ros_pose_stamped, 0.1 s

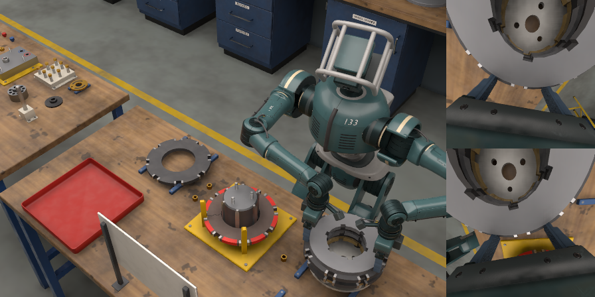R 402 119 137, 0 -3 -100, 99 17 -1, 92. L 361 353 136, 0 3 -100, -98 -18 -1, 92. Base. Camera 1380 627 1490, -54 -50 -68, -65 76 -3
right_pose: {position: {x: 0.4021, y: 0.1187, z: 0.1375}, orientation: {x: 0.644, y: 0.764, z: -0.011, w: 0.008}}
right_gripper: {position: 0.0918}
left_pose: {position: {x: 0.3607, y: 0.3526, z: 0.1364}, orientation: {x: -0.767, y: 0.642, z: 0.011, w: 0.013}}
left_gripper: {position: 0.0919}
base: {forward: 0.0000, left: 0.0000, turn_left: 0.000}

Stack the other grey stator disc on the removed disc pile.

right_pose: {position: {x: 0.3991, y: 0.1288, z: 0.1367}, orientation: {x: 0.651, y: 0.759, z: 0.001, w: -0.001}}
right_gripper: {position: 0.0905}
left_pose: {position: {x: 0.3595, y: 0.3433, z: 0.1345}, orientation: {x: -0.761, y: 0.649, z: 0.004, w: 0.002}}
left_gripper: {position: 0.0904}
base: {forward: -0.0001, left: 0.0000, turn_left: 0.000}
